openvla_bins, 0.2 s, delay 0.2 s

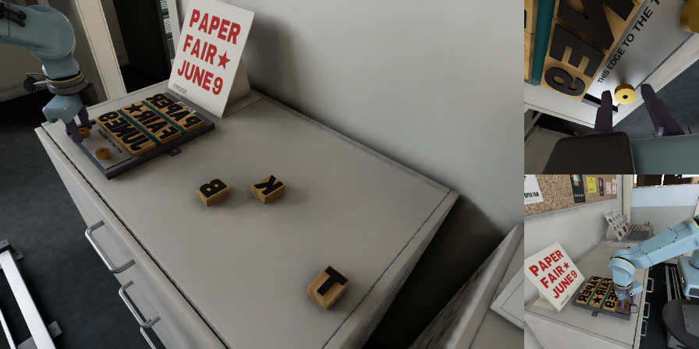R -391 -109 702, -2 74 67, 0 67 -74, 38. Base. Camera 434, 2 -74 -67

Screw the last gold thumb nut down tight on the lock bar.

123 131 125 130 62 69 135 128 128 128
